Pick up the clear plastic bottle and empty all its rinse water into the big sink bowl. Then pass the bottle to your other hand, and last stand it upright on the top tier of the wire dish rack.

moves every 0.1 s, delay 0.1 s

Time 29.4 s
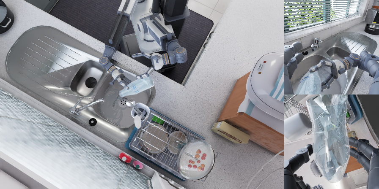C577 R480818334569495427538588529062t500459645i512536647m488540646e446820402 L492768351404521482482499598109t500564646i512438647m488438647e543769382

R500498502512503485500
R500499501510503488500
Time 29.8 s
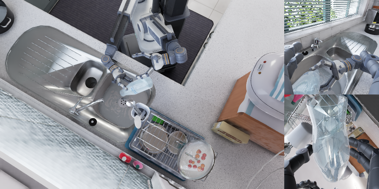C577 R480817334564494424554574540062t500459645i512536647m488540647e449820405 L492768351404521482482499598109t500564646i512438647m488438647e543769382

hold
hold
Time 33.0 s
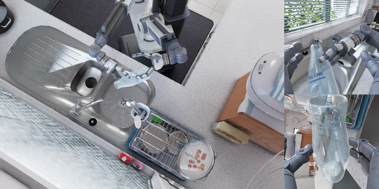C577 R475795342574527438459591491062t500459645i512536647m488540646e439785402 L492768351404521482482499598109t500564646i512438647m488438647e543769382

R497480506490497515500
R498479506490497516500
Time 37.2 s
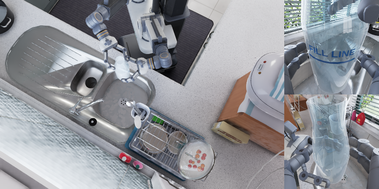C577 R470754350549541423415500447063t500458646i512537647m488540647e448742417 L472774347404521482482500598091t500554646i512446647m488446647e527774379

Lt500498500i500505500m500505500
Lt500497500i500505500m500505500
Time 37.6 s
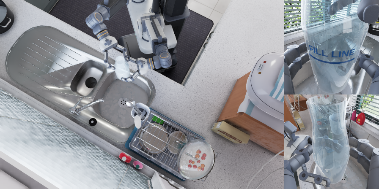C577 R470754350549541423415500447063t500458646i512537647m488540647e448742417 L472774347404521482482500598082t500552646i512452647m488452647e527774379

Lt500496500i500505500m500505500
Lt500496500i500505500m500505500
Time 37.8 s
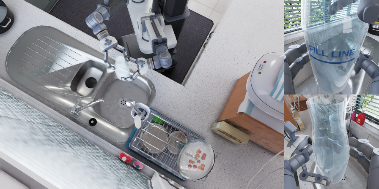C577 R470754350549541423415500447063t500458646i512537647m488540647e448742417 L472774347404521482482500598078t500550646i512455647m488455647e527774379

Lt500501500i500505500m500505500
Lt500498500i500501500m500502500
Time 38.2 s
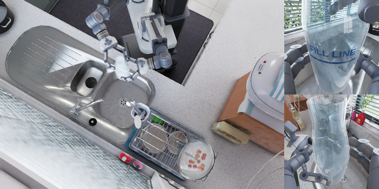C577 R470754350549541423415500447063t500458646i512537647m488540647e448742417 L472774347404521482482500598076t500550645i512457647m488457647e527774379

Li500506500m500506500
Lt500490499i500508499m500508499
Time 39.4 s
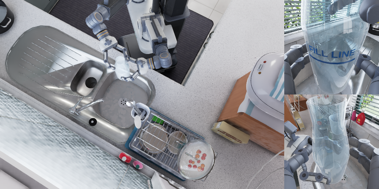C577 R470754350549540423415500447067t500455646i512538647m488541646e448742417 L472774347404521482482500598073t500548645i512458646m488457646e527774379

Rt500491500i500512500m500509500
Rt500494500i500511500
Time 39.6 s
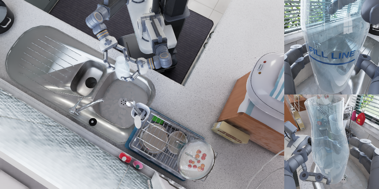C577 R470754350549540423415500447073t500453646i512541647m488544647e448742417 L472774347404521482482500598073t500548645i512458646m488457646e527774379

hold
hold
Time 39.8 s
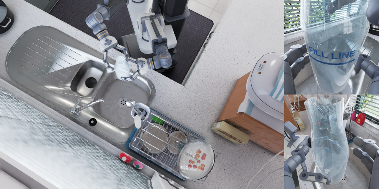C577 R470754350549540423415500447084t500448646i512549647m488550647e448742417 L472774347404521482482500598073t500548645i512458646m488457646e527774379

R499499503t500498500i500504500m500503500
R494495511t500493500i500508500m500508500 L500499501
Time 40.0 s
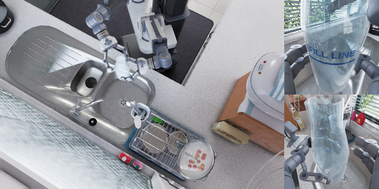C577 R470754350549540423415500447086t500448646i512551647m488550647e448742417 L472774347404521482482500598073t500548645i512458646m488457646e527774379

R489490519 L504497499500499500500
R485488524 L517489491500495500500
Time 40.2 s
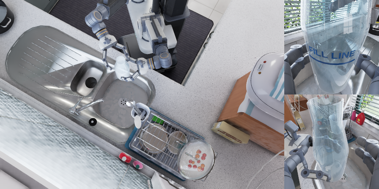C577 R468753352549540423415500447094t500444646i512555647m488555647e447741419 L472774347404521482482500598073t500548645i512458646m488457646e527774379

R486488525 L531481481500490500500
R488489521 L540476475500487500500
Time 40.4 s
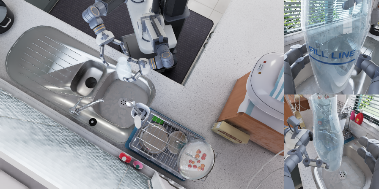C577 R465750357549540423415500447099t500441646i512558647m488558647e445739423 L477771344405521478477500597073t500548645i512458646m488457646e529772379

R491492516 L541475474500486500500
R493494512 L540476473500485500500
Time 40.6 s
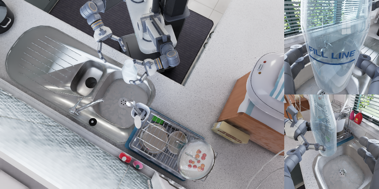C577 R463748361549540423415500447100t500441646i512558647m488558647e442738426 L485766338407521469468500595073t500548645i512458646m488457646e535768378

R494495511 L539478472500485500500
R496496508 L539479472500485500500
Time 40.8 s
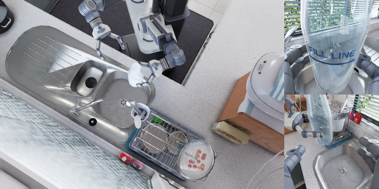C577 R461747363549540423415500447100t500441646i512558647m488558647e441737428 L493761332411521459458500591073t500548645i512458646m488457646e540764377

L539480471500484500500
R499499502 L538482469499483500500
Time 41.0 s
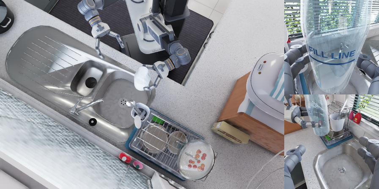C577 R461746364549540423415500447100t500441646i512558647m488558647e440736430 L502757326416521450449500586073t500548645i512458646m488457646e544760376

L537483468499483500500
L537485467500482500500
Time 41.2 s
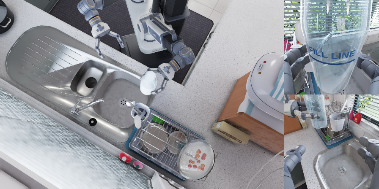C577 R461746364549540423415500447100t500441646i512558647m488558647e440736430 L510754319422521441439500579073t500548645i512458646m488457646e548756374

L537485466500481500500
L537487466499481500500
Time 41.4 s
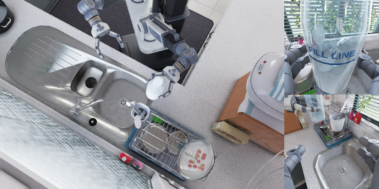C577 R461746364549540423415500447100t500441646i512558647m488558647e440736430 L517751312430521432430500571073t500548645i512458646m488457646e551753372

L535488465499481500500
L532489464500480500500
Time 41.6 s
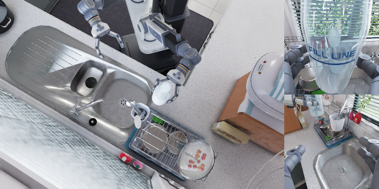C577 R461746364549540423415500447100t500441646i512558647m488558647e440736430 L525748304440521423421500562073t500548645i512458646m488457646e553751370

L528490463500480500500
L522493461499480500500
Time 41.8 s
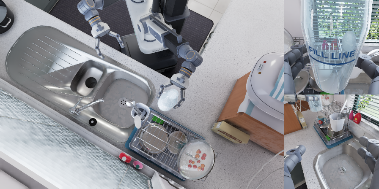C577 R461746364549540423415500447100t500441646i512558647m488558647e440736430 L532746296451521415413500550073t500548645i512458646m488457646e554748367

L515497458499481500500
L505500455500481500500
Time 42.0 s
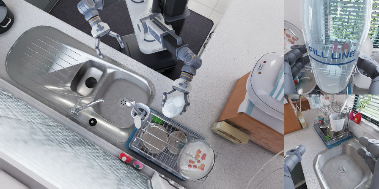C577 R461746364549540423415500447100t500441646i512558647m488558647e440736430 L537745287463521409407500538073t500548645i512458646m488457646e553747363

L496502453500480501500
L488504451500480500500
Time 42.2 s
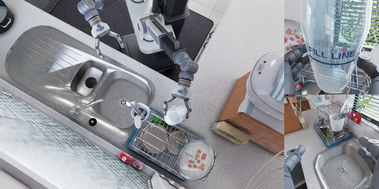C577 R461746364549540423415500447100t500441646i512558647m488558647e440736430 L538745278475521406403500526073t500548645i512458646m488457646e549746357

L483506451499481500500
L481512453499482500500
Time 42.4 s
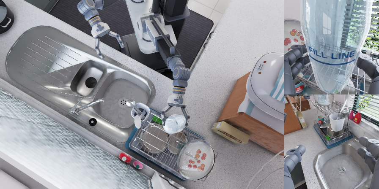C577 R461746364549540423415500447100t500441646i512558647m488558647e440736430 L536746267488521403401500512073t500548645i512458646m488457646e541747349

L482519457499484500500
L487523471500490500500
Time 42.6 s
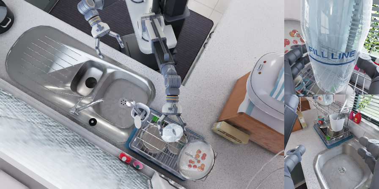C577 R461746364549540423415500447100t500441646i512558647m488558647e440736430 L533749258500521402400500500073t500548645i512458646m488457646e532748341

L493522487500495500500
L498514498
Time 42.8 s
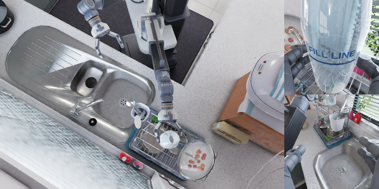C577 R460746364549541423415500447100t500441646i512558647m488558647e440736430 L531754252506521402400500494073t500548645i512458646m488457646e526752334

hold
L499500501
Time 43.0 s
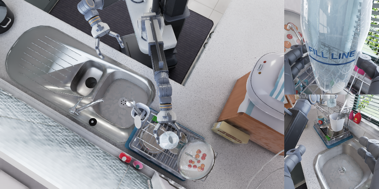C577 R461746364549540423415500447100t500441646i512558647m488558647e440736430 L531757252507521402400500493073t500548645i512458646m488457646e525755334

hold
L499500501i500506500m500507500
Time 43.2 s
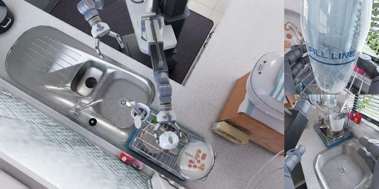C577 R461746364549540423415500447100t500441646i512558647m488558647e440736430 L531757252507521402400500493073t500548645i512458646m488457646e525755334

L499504501501500500500t500493501i500505500m500506500
L499508501501500499500t500494501i500504500m500505500
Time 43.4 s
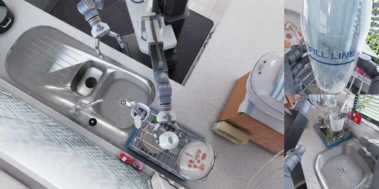C577 R461746364549540423415500447100t500441646i512558647m488558647e440736430 L531757251507521402400500493073t500548645i512458646m488457647e525755333

L500510500502500499500t500495500m500504500
L500510500502500499500t500496500i500503500
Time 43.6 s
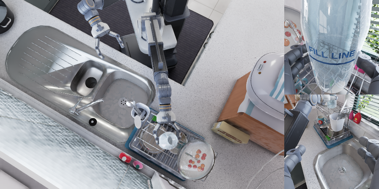C577 R461746364549540423415500447100t500441646i512558647m488558647e440736430 L530759251507522403400501493074t500548646i512457647m488457647e525757333

L500508501
L499506501501500499500t500496500m500503500
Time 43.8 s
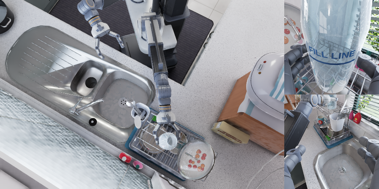C577 R461746364549540423415500447100t500441646i512558647m488558647e440736430 L531762251508523403400502493074t500549646i512457647m488457647e525758333

L499503501
L499502501t500497500i500503500
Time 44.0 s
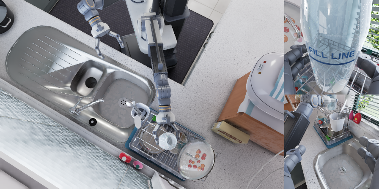C577 R461746364549540423415500447100t500441646i512558647m488558647e440736430 L530763251508524403400502493075t500549646i512457647m488457647e524759333

hold
hold
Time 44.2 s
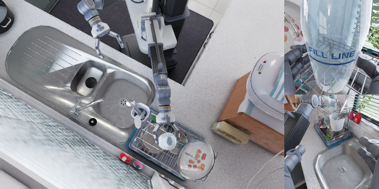C577 R461746364549540423415500447100t500441646i512558647m488558647e440736430 L530764251508524403400502493075t500549645i512457647m488457647e524759333

Li500502500
hold
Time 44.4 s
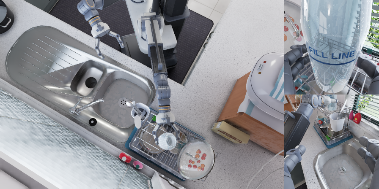C577 R461746364549540423415500447100t500441646i512558647m488558647e440736430 L530764251508524403400502493075t500549645i512457647m488457647e524759333

hold
hold
